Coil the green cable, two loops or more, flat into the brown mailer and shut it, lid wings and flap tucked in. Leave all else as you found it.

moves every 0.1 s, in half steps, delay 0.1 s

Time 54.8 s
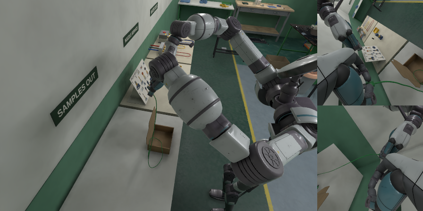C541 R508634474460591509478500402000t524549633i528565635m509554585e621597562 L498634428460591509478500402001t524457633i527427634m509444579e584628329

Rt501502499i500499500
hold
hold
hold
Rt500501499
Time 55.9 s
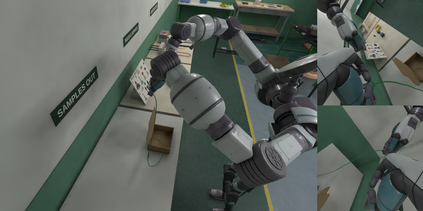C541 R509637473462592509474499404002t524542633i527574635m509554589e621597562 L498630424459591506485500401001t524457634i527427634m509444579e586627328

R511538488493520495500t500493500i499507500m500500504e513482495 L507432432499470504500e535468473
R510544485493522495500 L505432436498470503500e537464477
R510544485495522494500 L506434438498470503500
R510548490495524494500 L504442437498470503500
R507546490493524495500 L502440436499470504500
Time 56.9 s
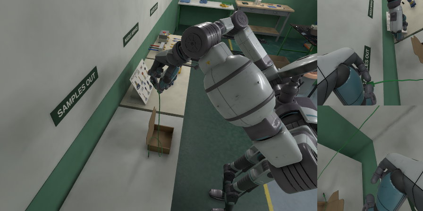C541 R514660466475596512437493423017t524532633i525584635m509554593e625587555 L502596387457588482539500408001t524457634i527427634m509444579e602613317

R508548488495522494500e487502487 L512452421494474505500
R506544487493522495500e489502488 L515448418494474505500
R509548487493522495500e485506490 L518454413491474506500
R509544487493524495500e486510493 L522454411491476506500
R511542488495524494500e481514492 L523454409491476506500
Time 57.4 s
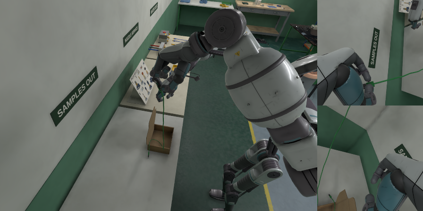C541 R517673463483598511421493439017t524532633i525584635m509554593e622588553 L506583364459585467560498420001t524457634i527427634m509444579e610608313

R509544487495522494500e478518493 L521456408491474506500t503488494i501509496
R509548487493522495500e482512490 L520460410491474506500
R509546487493522495500e481514489 L519462411492476504500
R509548487495524494500e473526496 L519464411492476504500e506502495
R508544488495524494500e477522494 L519460411491474506500
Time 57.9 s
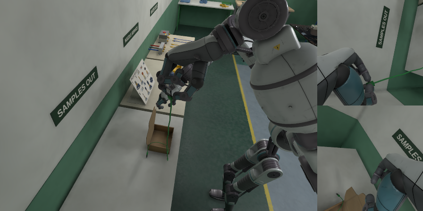C541 R520685459490599508410494457017t524532633i525584635m509554593e617592550 L512572339464581453577497436001t526457634i527427634m509444579e617605310

R508544488493522495500 L519460411491474506500
R508544488495522497500 L522458411491476506500
R511546488496524495500 L522460411491476506500
R512546486495524494500e481508475 L520460410491474506500e499494504
R509542487493520495500e483508479 L518462410491474506500
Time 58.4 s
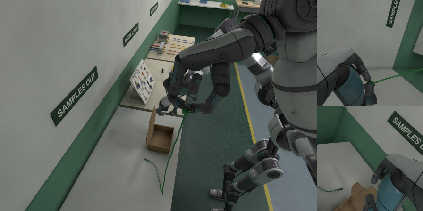C541 R522697456496600504402497479017t524532633i525584635m509554593e611596547 L518561314472576441590498455001t526457634i527427634m509444579e620603309

R506538492495518497500e484510482 L514466415491476506500
R506530495498514496500e486510485 L513470431492480504500
R506522495498512496500e490504486 L511476452493486503500
R502510497e494502491 L507484476494492501500
L502496494
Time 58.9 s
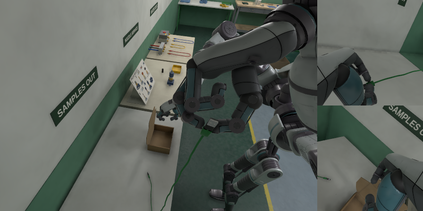C541 R524706453500600500400500493017t524532633i525584635m509554593e607599542 L522553295481572433596500472001t526457634i527427634m509444579e621600310

R499502502
R499500502
hold
hold
hold
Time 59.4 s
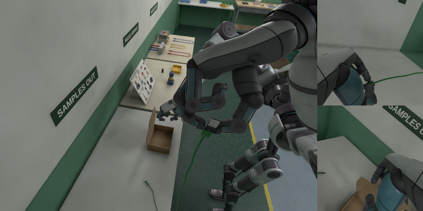C541 R524706453500600500400500493017t524532633i525584635m509554593e607599542 L522553295481571432596499473001t526457634i527427634m509444579e621600311

hold
hold
hold
hold
hold
